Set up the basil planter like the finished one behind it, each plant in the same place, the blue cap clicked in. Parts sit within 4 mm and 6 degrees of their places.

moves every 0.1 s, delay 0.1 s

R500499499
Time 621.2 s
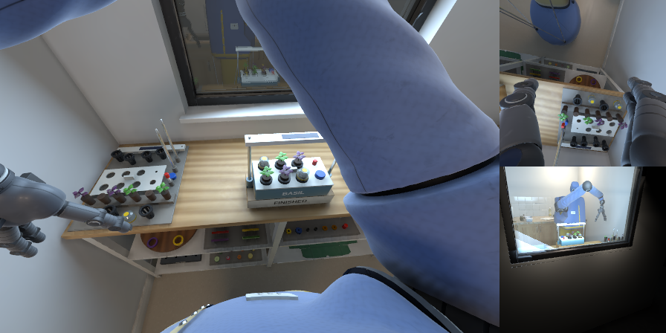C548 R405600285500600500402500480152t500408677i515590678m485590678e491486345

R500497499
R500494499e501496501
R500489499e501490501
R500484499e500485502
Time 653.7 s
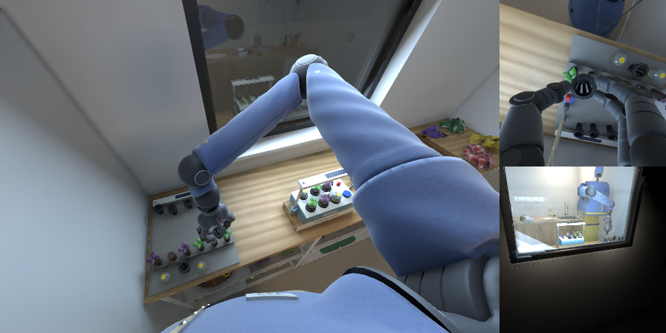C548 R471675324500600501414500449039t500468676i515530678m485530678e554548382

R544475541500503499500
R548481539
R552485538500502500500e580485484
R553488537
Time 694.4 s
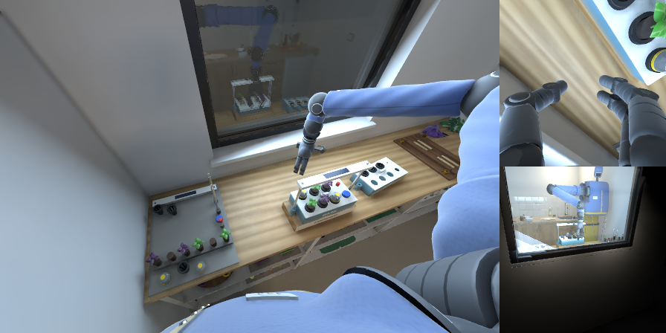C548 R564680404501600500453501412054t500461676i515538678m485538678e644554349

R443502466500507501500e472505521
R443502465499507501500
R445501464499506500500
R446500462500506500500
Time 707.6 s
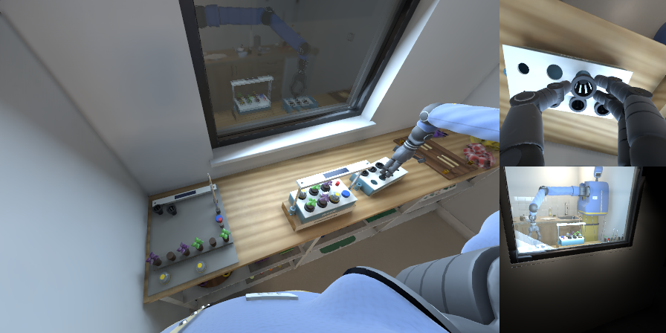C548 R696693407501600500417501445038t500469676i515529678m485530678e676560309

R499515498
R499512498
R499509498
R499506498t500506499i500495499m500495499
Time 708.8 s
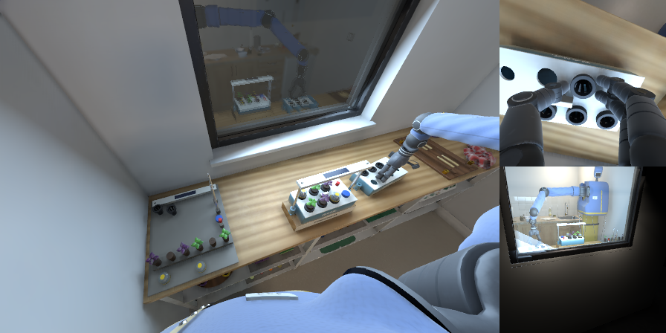C548 R696701407500600500417500445050t500463677i515535678m485536678e675563312

Ri500504499
hold
Ri500499500
Ri500498500
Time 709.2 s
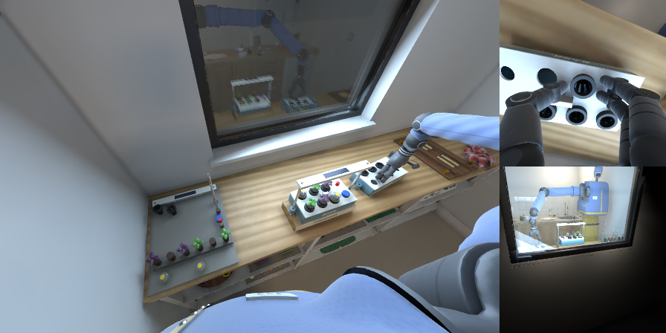C548 R696701407500600500417500445053t500462677i515539678m485537678e675563311

hold
Ri500498500
R499496498
R498488499
R496478500t500498500i500501500m500501500
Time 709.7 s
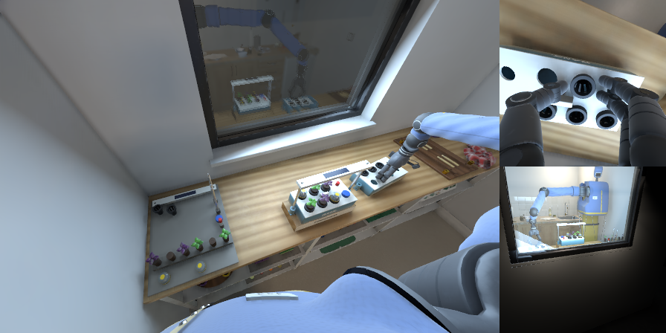C548 R696700407500600500417500445052t500462677i515537678m485537678e675562311

R488470503
R479467505e498490504
R466468507m500501500
R455471508499499499500
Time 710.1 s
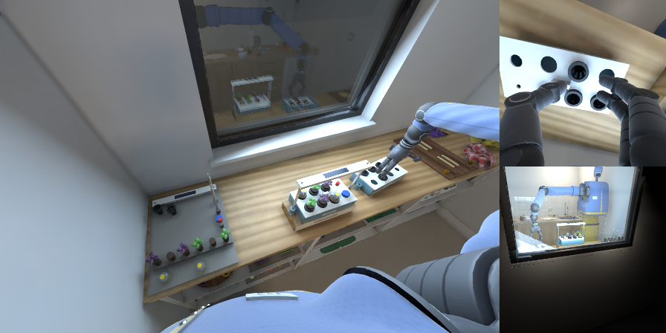C548 R687687410500600500417500445055t500460677i515538678m485537678e677557309

R445477508499498500500
R439484507500498500500
R435491505500498500500e490497516
R434495504499498501500e487496522
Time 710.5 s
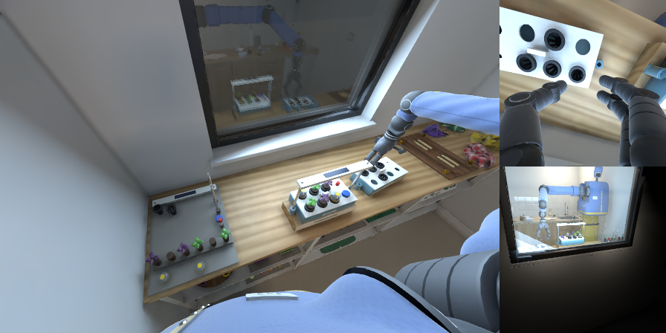C548 R666680413501600501418501442055t500460677i515538678m485538678e676556310

R433496504499498501500e486497524
R433498502500498501500e484499523
R433498501500498501500
R433496500500498501500
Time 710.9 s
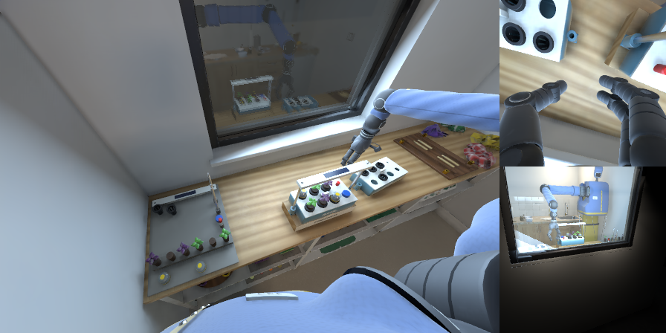C548 R634679415501600500420501440055t500460677i515538678m485538678e670553321

R433495499500498501500
R433496498499497500500e479497529
R434496498e477497530
R433494498500498501500e475497529
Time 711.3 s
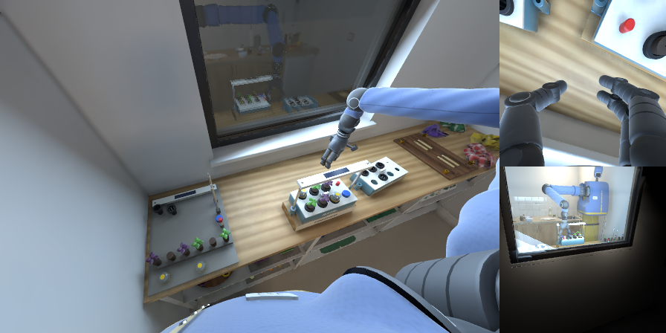C548 R605679415501600500422501437055t500460677i515538678m485538678e661553332

R434494496500498501500
R434493496500498501500
R433494495500497501500
R433493495e467499530
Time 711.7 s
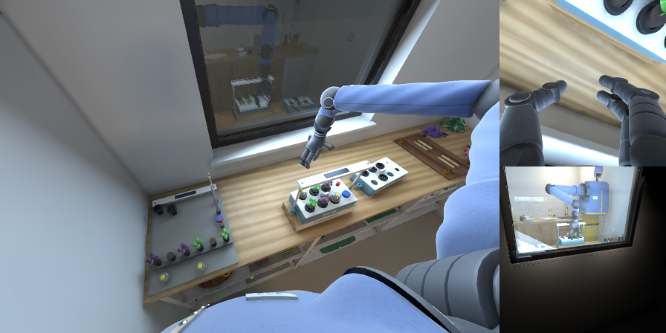C548 R577677414501600500424501434055t500460677i515538678m485538678e649553345

R433493494500498500500e463497531
R433493495500498500500e460497531
R434494495499497500500
R433492496500497501500e455492529
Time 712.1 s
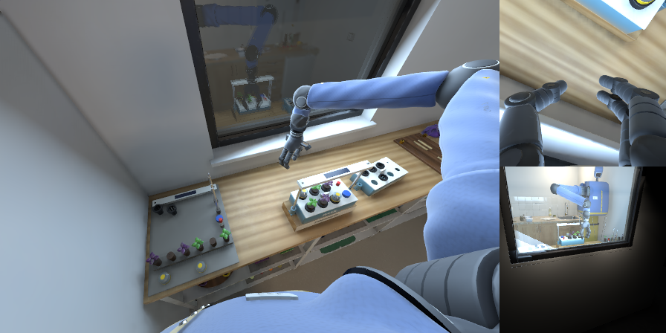C548 R548674413501600500427501432055t500460677i515538678m485538678e632551358

R435495495500498501500e451486528
R434494495500498500500e448489527
R434494496500497500500e447499525
R433495497500497501500e448505522
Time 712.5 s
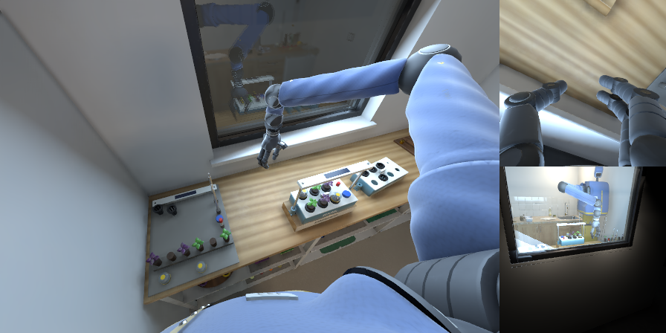C548 R520673412501600500429501429055t500460677i515538678m485538678e610546370

R434496498500497501500e446504520
R435497499500497500500e444505518
R434497500500497500500e444503515
R433499498500497501500e442506513
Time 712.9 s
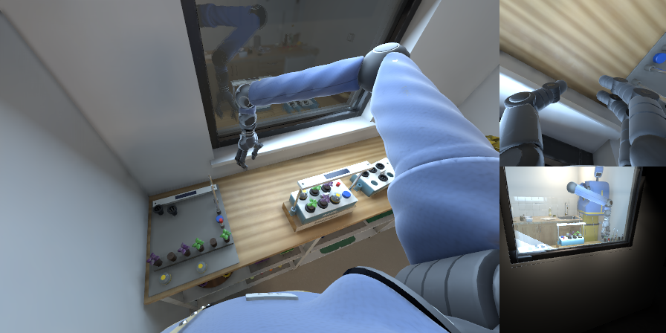C548 R492671412501600499432500426055t500460677i515538678m485538678e585547378

R433498497501497501500e441505510
R434500493501497500500e440501507
R436502485501497500500e439495504
R438499479501497501500e444493501
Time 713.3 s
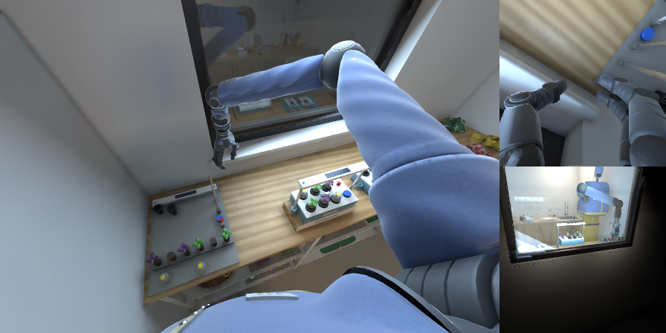C548 R464672409501600499436500423055t500460677i515538678m485538678e559546381

R443505468500497501500e449502499
R449511459500497500500
R451513459
R452520460500498500500
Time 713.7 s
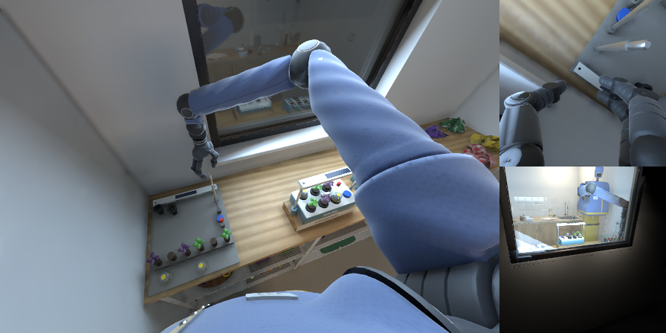C548 R441676395501600500439501421055t500460677i515538678m485538678e538549381

R452525461500498500500e452521493
R451526463500498501500
R451527464501498501500
R453528465501498501500
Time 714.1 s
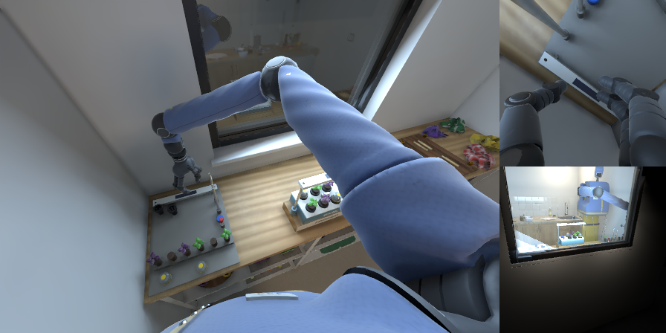C548 R420688379501600500441500419055t500460677i515538678m485538678e517558377

R456526467500498500500
R461523472500498500500
R467520476e465517484
R475516481501499501500
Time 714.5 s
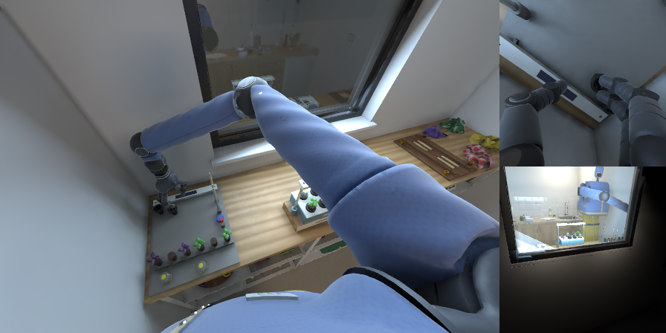C548 R405698368502600499443500418055t500460677i515538678m485538678e503566372

R483510487
R490507490
R495502496
hold
